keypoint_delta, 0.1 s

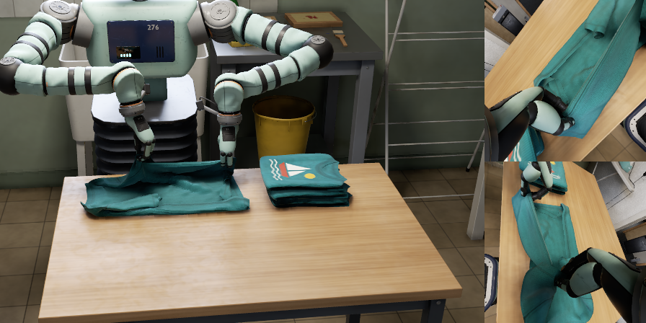R -250 829 1641, -27 93 25, 66 37 -65, 0, tips 13 38 102, 18 47 104, 3 47 103. L -31 883 1712, -5 90 42, -11 -43 90, 0, tips 13 -36 103, 18 -47 105, 3 -45 104. Base. Camera 941, 1 46 89, 100 -2 0

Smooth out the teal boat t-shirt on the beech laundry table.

R485489507514504499512502496t501507497i499492497m500499500 L502496503501504496501503495t501489496i499509496m500502499 B500500500
